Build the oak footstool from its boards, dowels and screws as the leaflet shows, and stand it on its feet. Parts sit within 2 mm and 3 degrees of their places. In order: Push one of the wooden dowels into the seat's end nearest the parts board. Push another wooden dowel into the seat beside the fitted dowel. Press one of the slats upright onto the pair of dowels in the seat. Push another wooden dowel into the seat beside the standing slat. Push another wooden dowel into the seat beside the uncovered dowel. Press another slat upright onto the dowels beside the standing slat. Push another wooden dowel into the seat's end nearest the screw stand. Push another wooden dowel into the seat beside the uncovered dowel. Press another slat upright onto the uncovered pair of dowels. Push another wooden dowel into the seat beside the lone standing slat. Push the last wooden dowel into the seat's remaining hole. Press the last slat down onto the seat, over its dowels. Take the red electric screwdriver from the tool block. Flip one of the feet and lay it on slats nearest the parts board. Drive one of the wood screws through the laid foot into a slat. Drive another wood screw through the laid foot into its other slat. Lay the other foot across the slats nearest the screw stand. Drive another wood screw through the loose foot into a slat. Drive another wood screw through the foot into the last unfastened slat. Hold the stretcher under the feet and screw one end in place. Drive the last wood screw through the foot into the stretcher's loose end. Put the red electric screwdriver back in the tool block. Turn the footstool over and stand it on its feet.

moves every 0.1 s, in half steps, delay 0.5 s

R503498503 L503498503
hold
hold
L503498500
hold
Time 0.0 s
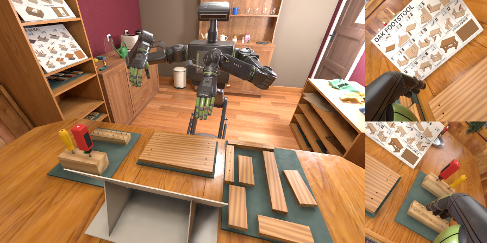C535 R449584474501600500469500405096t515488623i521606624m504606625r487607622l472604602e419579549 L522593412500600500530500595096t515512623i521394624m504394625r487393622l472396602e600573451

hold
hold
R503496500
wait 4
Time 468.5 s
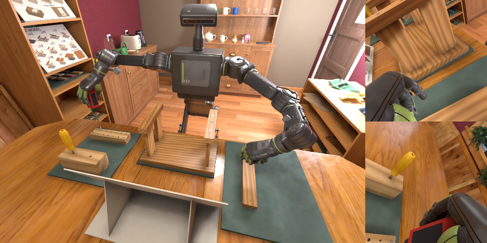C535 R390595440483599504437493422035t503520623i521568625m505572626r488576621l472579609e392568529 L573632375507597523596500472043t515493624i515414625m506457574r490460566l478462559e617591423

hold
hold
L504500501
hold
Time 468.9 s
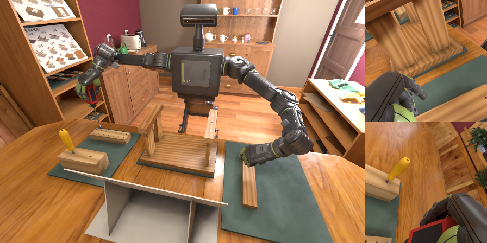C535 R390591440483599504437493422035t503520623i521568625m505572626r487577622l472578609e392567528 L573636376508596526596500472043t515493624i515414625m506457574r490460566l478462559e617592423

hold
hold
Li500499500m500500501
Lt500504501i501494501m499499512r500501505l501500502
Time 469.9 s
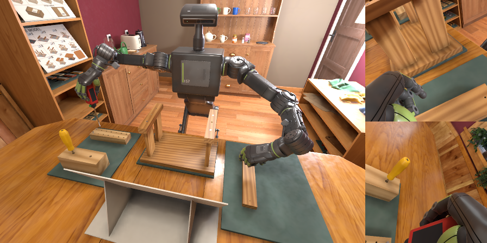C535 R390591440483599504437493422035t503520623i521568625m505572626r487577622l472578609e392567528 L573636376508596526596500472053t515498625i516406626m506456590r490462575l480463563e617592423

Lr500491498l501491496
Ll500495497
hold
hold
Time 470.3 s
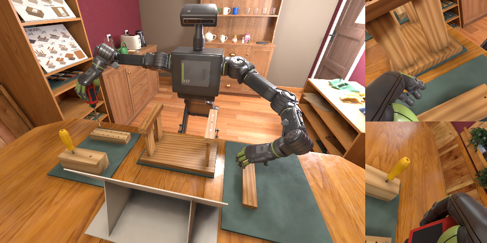C535 R390591440483599504437493422035t503520623i521568625m505572626r487577622l472578609e392567528 L573636376508596526596500472096t515512623i521394624m504400626r488402623l472406607e617592423

hold
hold
R524476498500496500500
R548454493500492500500
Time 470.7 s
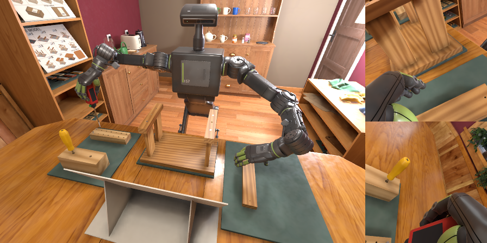C535 R390591440483599504437493422035t502520623i521568625m505572626r488577621l472578609e392567528 L573636376508596526596500472096t515512623i521394624m504394626r488394621l472399604e617592423

R565438489500490500500
R572432488501490501500e502446460
R575430488501490501500
R573430489500488500500
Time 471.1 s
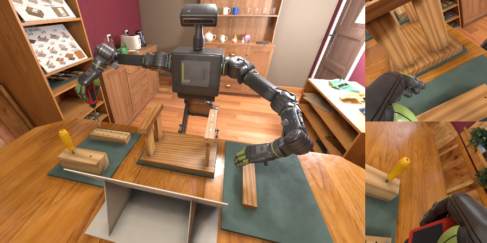C535 R392590440484599504438493422035t502520623i521568625m505572626r488577621l472578609e392567527 L573636376508596526596500472096t515512623i521394624m504394626r488394621l473399604e617592423

R573430489500488500500
R572430488500488500500
R575430488500488500500
R576430489501488501500e528432458
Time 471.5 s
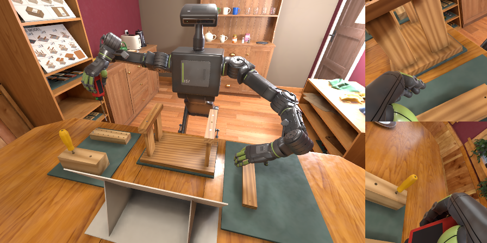C535 R407576437483598503444492417035t502520623i521568625m505572626r488577621l472578609e392556519 L573636376508596526596500472096t515512623i521394624m504394626r488394621l473399604e617592423

R579434489501486501500i500486495r499497500e533434462
R583442490500484500500e534442464
R589454493501480499500e534450464
R592466496500476500500e533458465
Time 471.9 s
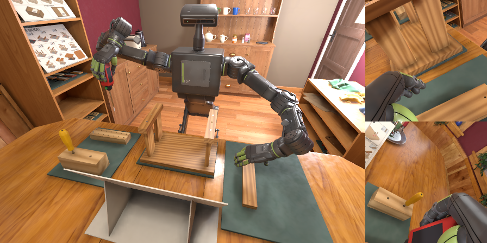C535 R423562433483598501452492412035t502520623i521568625m505572626r488577621l472578609e396544509 L573636376508596526596500472096t515512623i521394624m504394626r488394621l473399604e617592423

R596480497499474499500e530466468 L501498501
R598492501499472499500e530470468
R595500501500470500500e530474468
R591508500500472500500e529478467
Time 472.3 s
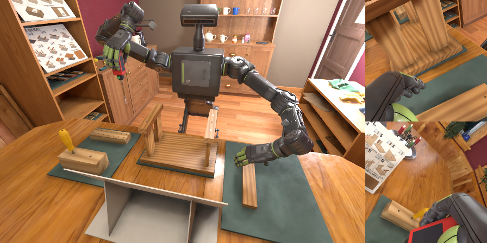C535 R441550431482598500464493407035t502520623i522567625m505572626r487577622l472578609e403530501 L573636376508596526596500472096t515512623i521394624m504394626r488394621l473399604e617592423

R566522496501482499500e520490470
R539534493501490499500e511500477
R515524495
hold
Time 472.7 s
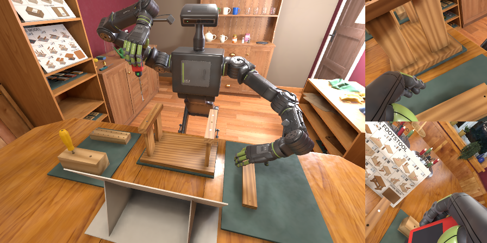C535 R463548430483598495484493402035t502520623i522567625m505572626r487577622l472578609e410523494 L574636376508596526596500472096t515512623i521394624m504394626r488394621l473399604e617592423

hold
hold
hold
hold
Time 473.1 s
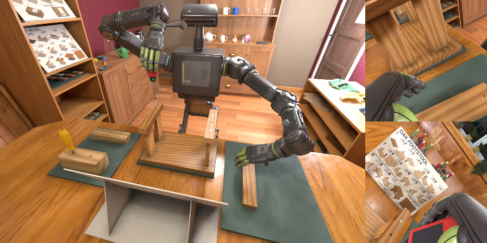C535 R473554428484598495494493400035t502520623i522567625m505572626r487577622l472578609e414522489 L574636376508596526596500472096t515512623i521394624m504394626r488394621l473399604e617593423

R497498503
hold
R497498503
hold
hold
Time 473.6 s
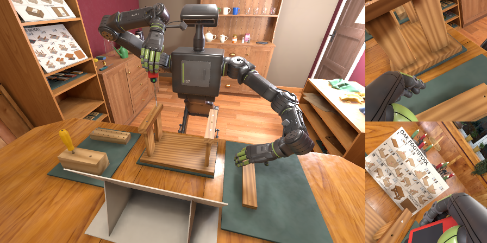C535 R473554428484599494493493400035t502520623i522567625m505572626r487577622l472578609e414522489 L574636376508596526596500472096t515512623i521394624m504394626r488394621l473399604e617593423

hold
hold
hold
hold
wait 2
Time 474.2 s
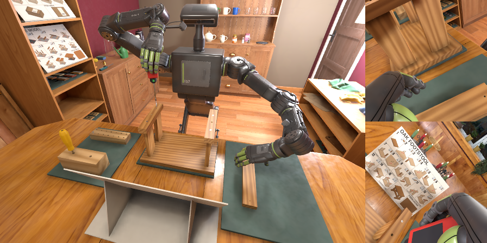C535 R473554428484599495493493400035t502520623i522567625m505572626r488577622l472577609e413522489 L574636376508596526596500472096t515512623i521394624m504394626r488394621l473399604e617593423

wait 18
Rr501496500l501499500
hold
hold
hold
hold
hold
hold
hold
hold
hold
R496502502497500500500
R493506502
R494508503
R497508503
hold
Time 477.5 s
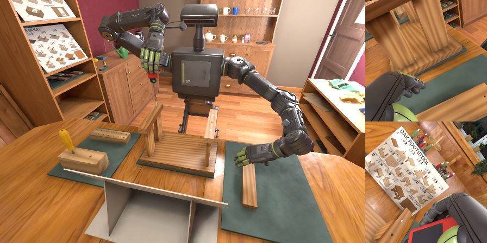C535 R473554428484599494493493400035t502520623i522567625m505572626r488577622l472577609e413522489 L574636376508596526596500472096t515512623i521394624m504394626r488394621l473399604e617593423

hold
hold
hold
hold
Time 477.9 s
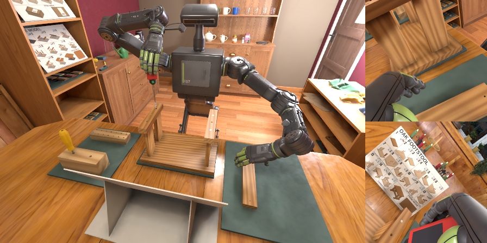C535 R472556428484598493493492401035t502520623i522567625m505572626r488577622l472577609e412524489 L574636376508596526596500472096t515512623i521394624m504394626r488394621l473399604e617593423

hold
hold
hold
R500496503
hold
hold
Rt505531491m500489496l499500500
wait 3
Rr500496499l501499500
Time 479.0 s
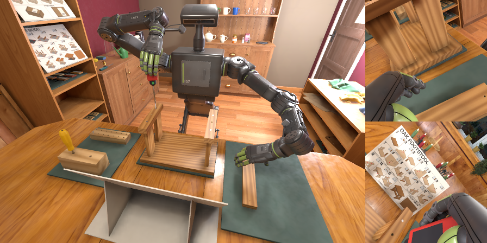C535 R472556428484598493493492401035t503520623i522567625m505572625r488577622l471577609e412524489 L574636376508596526596500472096t515512623i521394624m504394626r488394621l473399604e617593423

R500500503
R500506503
R500512500500500503500
R500516500
R500516503
R499512504
R499508504
R499504504
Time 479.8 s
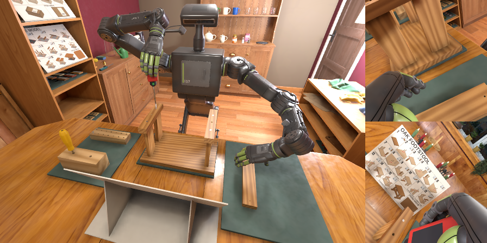C535 R472558428483598493493492401035t503520623i522567625m505572625r488576622l472576609e412524488 L574636376508596526596500472096t515512623i521394624m504394626r488394621l473399604e617593423

R499504504
R497506503
R497508503
hold
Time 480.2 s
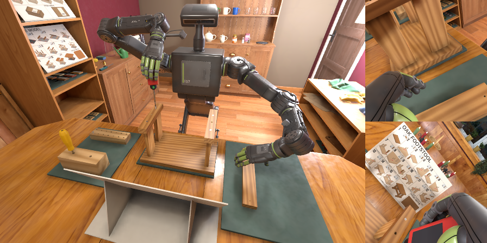C535 R472562428483598493494492401035t503520623i522567625m505572625r488576621l472576609e412525488 L574636376508596526596500472096t515512623i521394624m504394626r488394621l473399604e617593423

R497510503
R497512503
R497514503
R497516506
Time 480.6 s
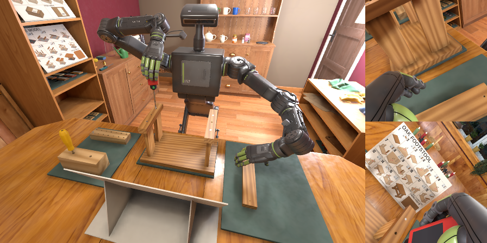C535 R472562428483598493494491401035t502519623i522567624m505572625r487576621l472576609e411525488 L574636376508596526596500472096t515512623i521394624m504394626r488394621l473399604e617593423

R497520506
R496522504t515532492i499488497m500491498l501498500
R494526503504500498500
R494528503
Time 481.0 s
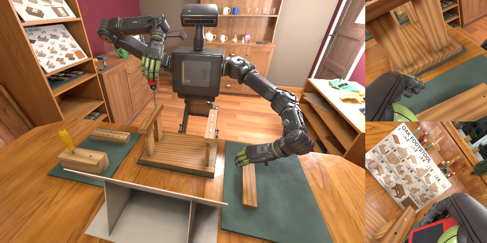C535 R472562428483598492494491401035t502519623i522567624m505572625r487576621l472576609e411525488 L574636376508596526596500472096t515512623i521394624m504394626r488394621l473399604e617593423

R494530503
hold
hold
hold
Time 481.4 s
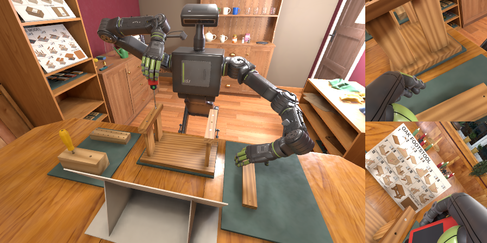C535 R472562428482598492494490401035t504519623i521568625m505572625r487576621l472575609e411525488 L574636377508596526596500472096t515512623i521394624m504394626r488394621l473399604e617593423

R496522502
hold
hold
R496522502
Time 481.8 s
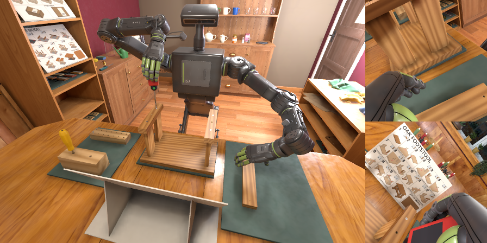C535 R472563428482598492494491401036t506519623i521568625m505572626r487576621l472574609e411526488 L574636377508596526596500472096t515512623i521394624m504394626r488394621l473399604e617593423

hold
hold
hold
hold
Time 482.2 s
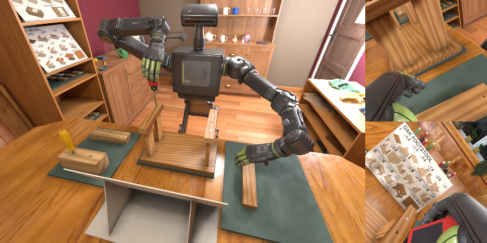C535 R472563428483598492494491401036t506519623i521568625m505572626r487576621l472574609e411526488 L574636377508596526596500472096t515512623i521394624m504394626r488394621l473399604e617593423

hold
hold
R497520503
R497522503
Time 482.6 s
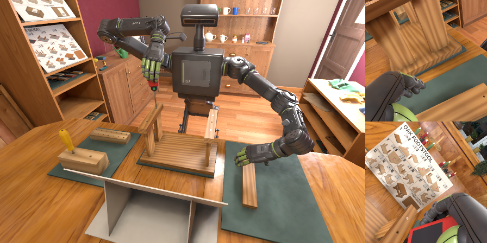C535 R472563428483598493494491401036t506519623i521568625m505572626r487576621l472574609e411526487 L574636377508596526596500472096t515512623i521394624m504394626r488394621l473399604e617593423

hold
R496522502
hold
R494522503
